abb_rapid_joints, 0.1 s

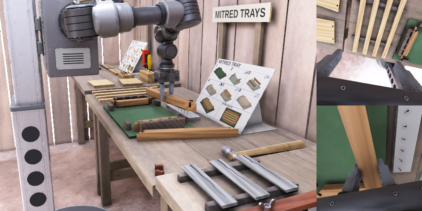R joints 97 0 -110 96 -70 5 87, 470 -10 107, 0 0 -100, 99 16 0, 34. L joints -8 134 10 111 -70 40 126, 387 502 388, 0 0 -100, 0 -100 0, 110. Torso joints 711. Base. Camera -81 -1267 434, 36 90 -26, 93 -37 0
T_ROB_R: MoveAbsJ [96.8,-0.2,-109.8,95.8,-69.8,4.8,86.6], vmax, fine, tool0;
T_ROB_R: g_MoveTo 34.3;
T_ROB_L: MoveAbsJ [-7.9,134.1,10.0,111.2,-70.3,39.7,125.5], vmax, fine, tool0;
T_ROB_L: g_MoveTo 110.0;
Set_torso [711.0];
Set_base [0.0,0.0,0.0];

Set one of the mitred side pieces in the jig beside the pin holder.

T_ROB_R: MoveAbsJ [97.6,-5.9,-111.1,89.5,-68.0,7.5,93.5], vmax, fine, tool0;
T_ROB_R: g_MoveTo 23.0;
T_ROB_L: MoveAbsJ [-7.8,134.0,9.9,111.3,-70.3,39.6,125.6], vmax, fine, tool0;
